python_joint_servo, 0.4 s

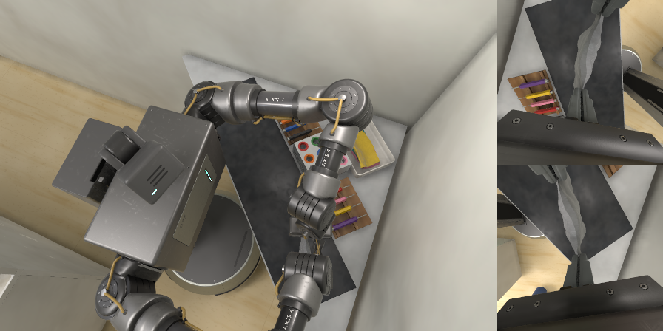R joints 116 11 -111 112 -67 17 85, 462 -83 971, 1 0 -100, 97 25 1, 2. L joints 113 6 -104 113 -70 16 121, 430 41 970, 0 0 -100, -97 -25 0, 2. Torso joints 693. Base. Camera 371 -145 1969, -16 32 -93, 95 32 -6
right.servo_j([2.017, 0.198, -1.929, 1.946, -1.168, 0.303, 1.478])
right.gripper.move(0.002)
left.servo_j([1.971, 0.111, -1.819, 1.976, -1.226, 0.288, 2.113])
left.gripper.move(0.002)
torso.move(0.693)
base.move(0.000, 0.000, 0.000)

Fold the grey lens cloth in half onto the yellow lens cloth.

right.servo_j([2.059, 0.211, -1.856, 2.025, -1.202, 0.348, 1.746])
right.gripper.move(0.004)
left.servo_j([2.026, 0.147, -1.799, 1.999, -1.233, 0.345, 1.921])
left.gripper.move(0.005)
